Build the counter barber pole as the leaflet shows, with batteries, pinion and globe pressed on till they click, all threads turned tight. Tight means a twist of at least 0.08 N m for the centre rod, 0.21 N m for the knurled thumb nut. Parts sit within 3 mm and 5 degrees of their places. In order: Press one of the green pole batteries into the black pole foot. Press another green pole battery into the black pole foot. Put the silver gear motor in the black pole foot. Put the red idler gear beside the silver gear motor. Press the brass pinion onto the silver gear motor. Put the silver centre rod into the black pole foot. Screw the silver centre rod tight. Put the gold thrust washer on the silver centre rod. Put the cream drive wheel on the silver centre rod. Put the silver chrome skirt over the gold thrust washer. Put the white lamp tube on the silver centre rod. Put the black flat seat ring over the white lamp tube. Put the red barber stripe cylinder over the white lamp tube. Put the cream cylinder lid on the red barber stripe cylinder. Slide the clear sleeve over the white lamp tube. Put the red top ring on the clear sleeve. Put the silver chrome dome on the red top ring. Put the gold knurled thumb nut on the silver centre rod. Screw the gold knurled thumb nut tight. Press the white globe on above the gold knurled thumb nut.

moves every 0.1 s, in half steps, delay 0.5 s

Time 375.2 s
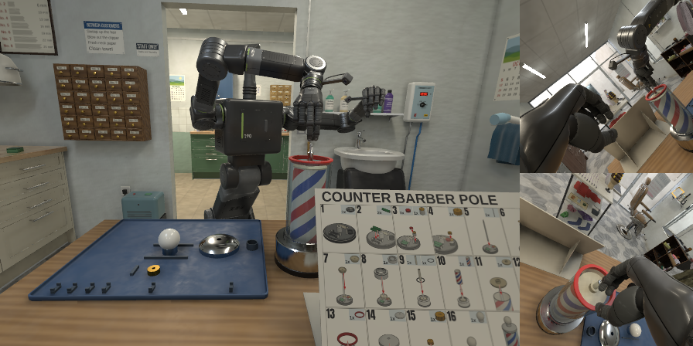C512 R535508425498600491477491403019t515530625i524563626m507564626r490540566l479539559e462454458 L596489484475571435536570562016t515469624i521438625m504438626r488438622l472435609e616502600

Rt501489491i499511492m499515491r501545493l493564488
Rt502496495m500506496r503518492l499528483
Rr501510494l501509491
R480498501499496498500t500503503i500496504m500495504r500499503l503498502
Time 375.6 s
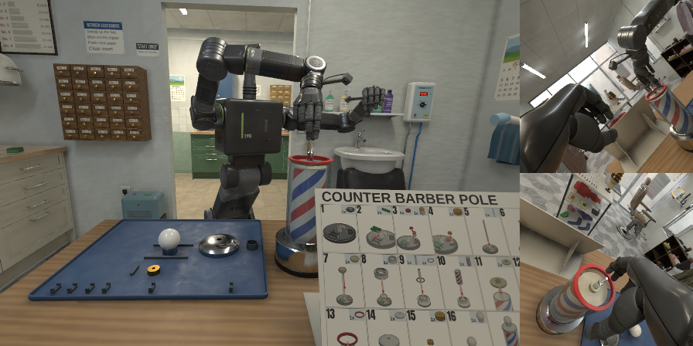C512 R535508425498600491477491403096t514471613i522623612m504621614r485597617l473575606e462454458 L596489484475571435536570562016t515469624i521438625m504438626r488438622l472435609e616502600

R454498501501488497500r500497503
R418500502501480497500t500504504m500495504r500495504
R391504502502472499500t500505504i500495504m500495504r500496503
R374512504502468499500i500495504
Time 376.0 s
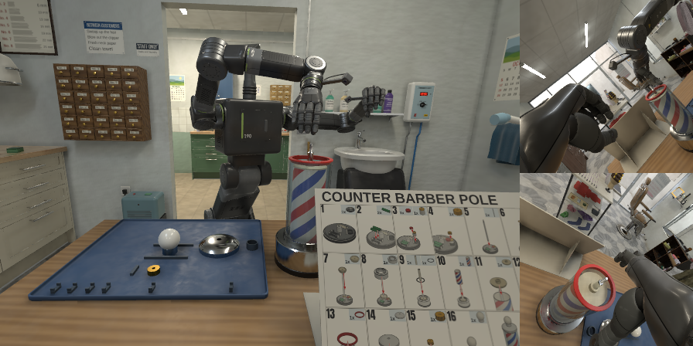C512 R535508425498600491477491403096t515464607i521629607m504630608r488627607l470621589e462454458 L596489484475571435536570562016t515469624i521438625m504438626r488438622l472435609e616502600

R372518505504466498500
R373524507504466498500t500500499i500499500m500499500e340530504
R377532505504466500500t500503502i500497501m500498501e345542514
R385548503504464500500t500501501i499500500m500501500
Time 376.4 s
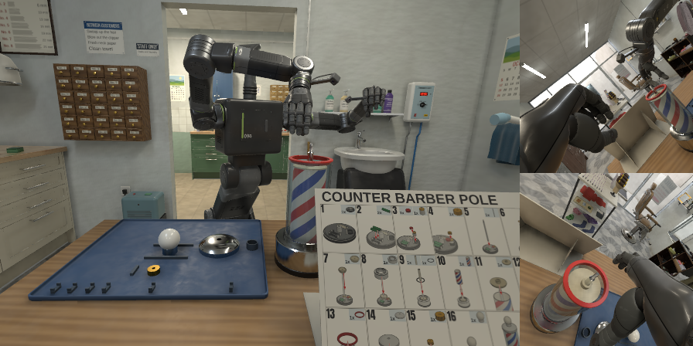C512 R520509425501600492491492401096t515470612i521623613m504623614r488623611l472618591e446453455 L596489483475571435536570562016t515469624i521438625m504438626r488438622l472435609e616502600

R395568502504462500500t500502501i500498501m500500501
R413590502503462501500t500504502i500496502m500499500
R433606501503464501500t500509504i500494503m500496501
R451616501504464500500t500499499i500502499m500501500
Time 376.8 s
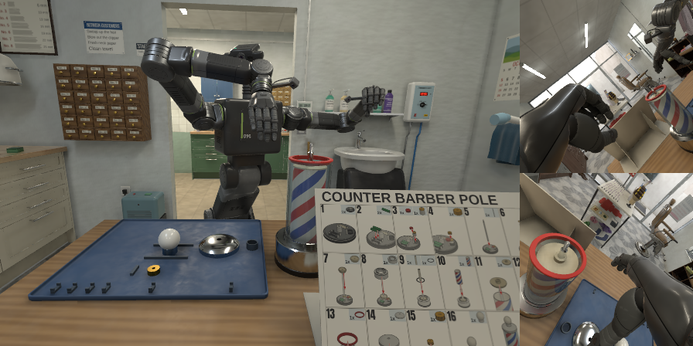C512 R499514426503600493510493401096t515471613i521620614m504621616r488621612l472618591e415459456 L596489483475571434536570562016t515469624i521438625m504438626r488438622l472435609e616502600

R463620499504466498500t500496498m500502500e446566521
R469620500502466499500i500505498e462566517
R471622501502466499500e465564516
R469622500503468501500e475562513
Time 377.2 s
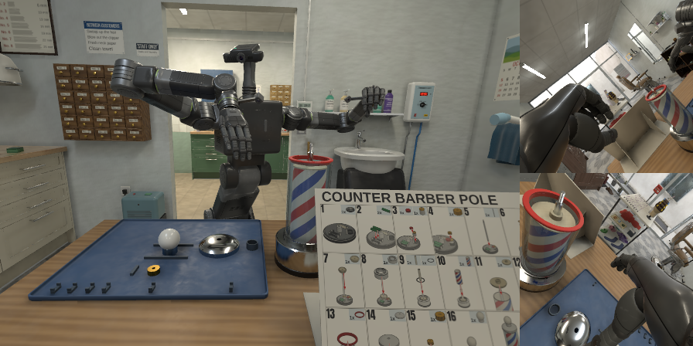C512 R481532427504600497537495407096t515478617i521615617m504619616r488621612l472618591e393474460 L595489484475571434536570562016t515469624i521438625m504438626r488438622l472435609e616502600

R470622498503468501500e481552512
R473612500503472501500 Le500504500
R479588499502476499500e494538505
R487556500502484499500
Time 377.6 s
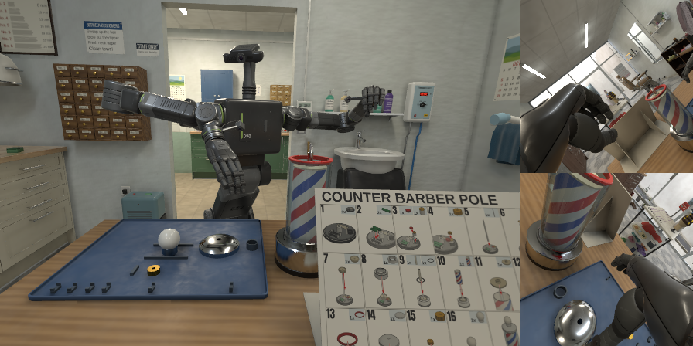C512 R476552427505600499555497417096t515473614i521621615m504621616r488621612l472618591e384487464 L596489484475571435536570562016t515469624i521438625m504438626r488438622l472435609e616502600

R491532500
R497506499499498498500
hold
hold
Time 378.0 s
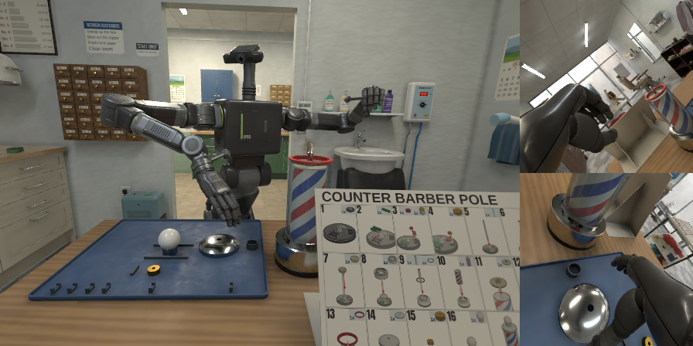C512 R471573427504600502570499429096t515473614i521621615m504621616r488621612l472618591e382495465 L595489484475571434536570562016t515469624i521438625m504438626r488438622l472435609e616502600

hold
hold
R502500499
R504500498
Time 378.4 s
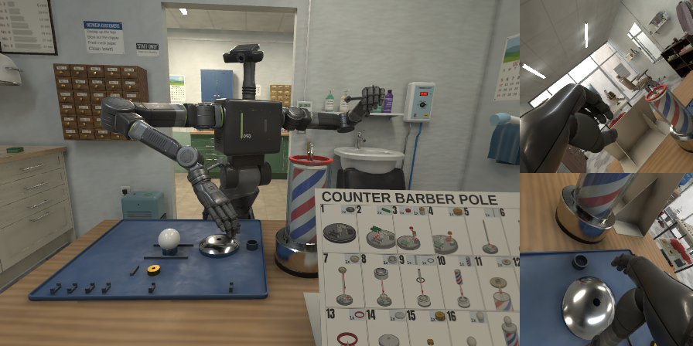C512 R470577427505600502573498431096t515473614i521621615m504621616r488621612l472618591e381498465 L595489484475571435536570562016t515469624i521438625m504438626r488438622l472435609e616502600

hold
R502498499
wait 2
R500518500
R497536499
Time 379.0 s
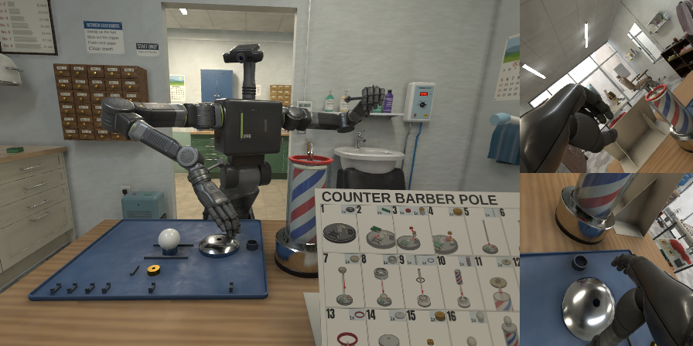C512 R470577427505600502572498431096t515473614i521621615m504621616r488621612l472618591e382498465 L595489484475571435536570562016t515469624i521438625m504438626r488438622l472435609e616502600

R496554497501500502500
R496554497
R499548498
R497536499
R499528498
R500522500
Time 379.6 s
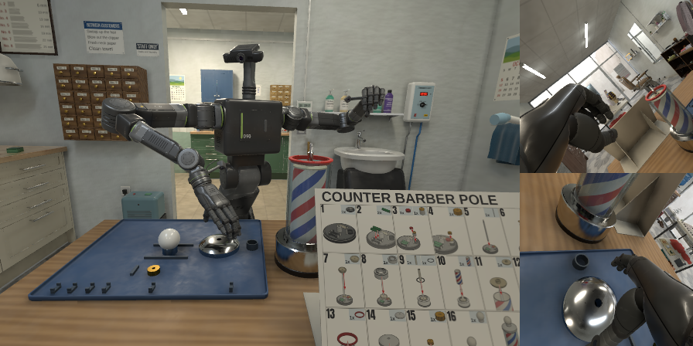C512 R470583427504600502572499431096t515473614i521621615m504621616r488621612l472618591e383499464 L595489484475571434536570562016t515469624i521438625m504438626r488438622l472435609e616502600

R500514500498498501500
hold
hold
Rt500503501i500496502m500496502r500497502l500497503
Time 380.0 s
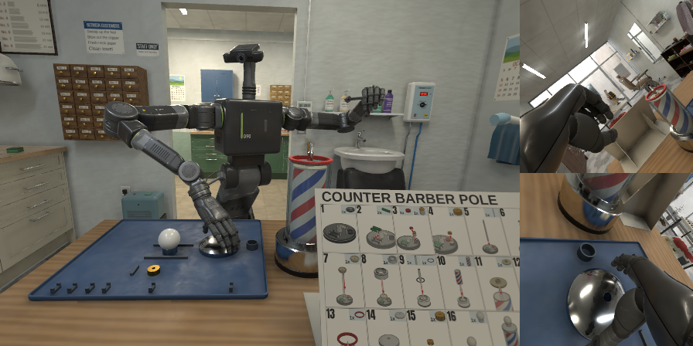C512 R470591427504600503572499431096t515473614i521621615m504621616r488621612l472618591e386503462 L595489484475571435536570562016t515469624i521438625m504438626r488438622l472435609e616502600

Rt500508505i500491506m500491506r500491506l500492507
Rt500512507i500488508m500488508r500488508l500488509
Rt500510507i500489507m500488507r500488507l500489508
Rt500503502i500498500m500499499r500496502l500497502
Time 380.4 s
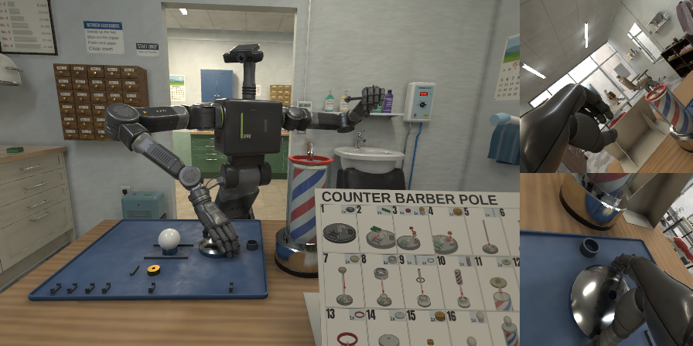C512 R470593427503600502573499432096t515473614i521621615m504621616r488621613l472618591e386504461 L595489484475571435536570562016t515469624i521438625m504438626r488438622l472435609e616502600

Rt500506501i500497500m500499498
Rt501515503i500493501m500499498r500502499
Rt501517504i499490503m500495501r500497501
Ri499488503m500494501r500495502
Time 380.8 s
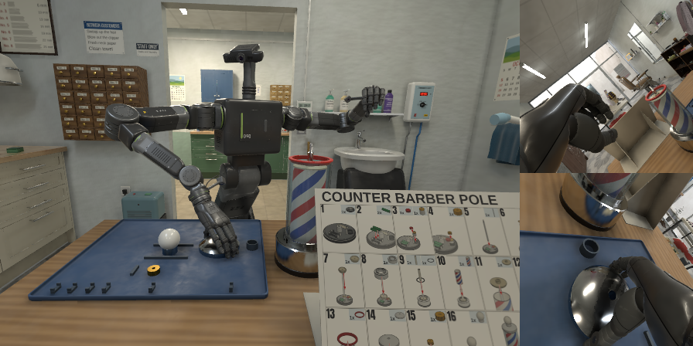C512 R470592427504600501573498432096t515478619i521613621m504614623r488609621l472606601e386503462 L595489484475571434536570562016t515469624i521438625m504438626r488438622l472435609e616502600

Rt500517504i499484506m500489504r500494502l500497502
Rt499517504r500494502
Rm500490503
hold
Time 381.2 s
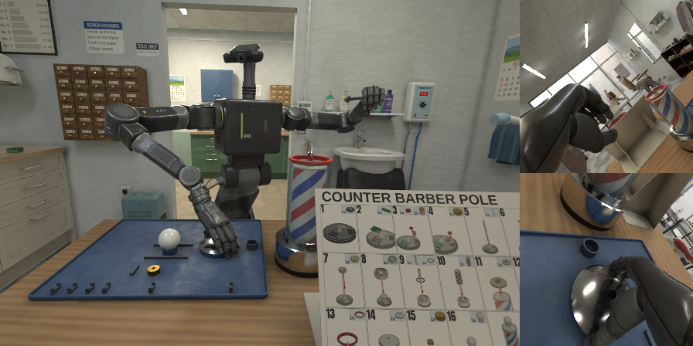C512 R470592427504600502573499432096t515483620i521614619m504615620r488611620l471607600e386503462 L595489484475571435536570562016t515469624i521438625m504438626r488438622l472435609e616502600

hold
R498494501
R498484501
R500470500500502500500t497517504r501494502
R502454499500504500500
R508430498500512500500
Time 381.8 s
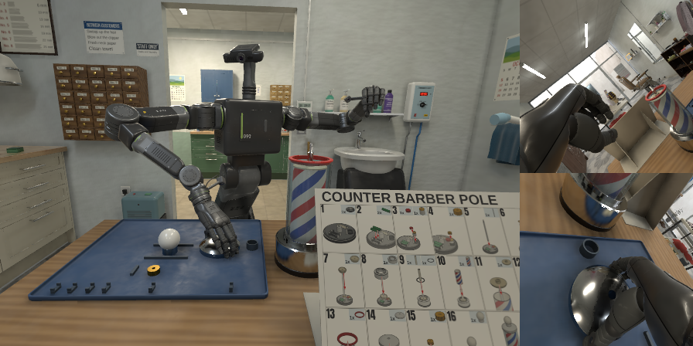C512 R470592427504600502573498432096t516482620i521613620m504613622r487609620l471604602e386504462 L595489484475571434536570562016t515469624i521438625m504438626r488438622l472435609e616502600

R516408496500520500500
R521392496500526500500e496466502
R522384495500528500500t497517504m501492502r501494502
R522380495500528500500
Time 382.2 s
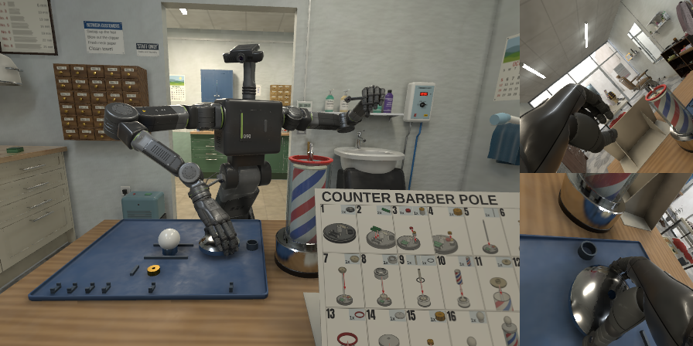C512 R470586427504600502572499430096t516482620i521613621m504613622r487609621l471604602e385502463 L595489483475571435536570562016t515469624i521438625m504438626r488438622l472435609e616502600

R524380494502528499500
R522380495503530501500
R522380495501530502500
R525378496500530500500t496517503r501493502e533448481
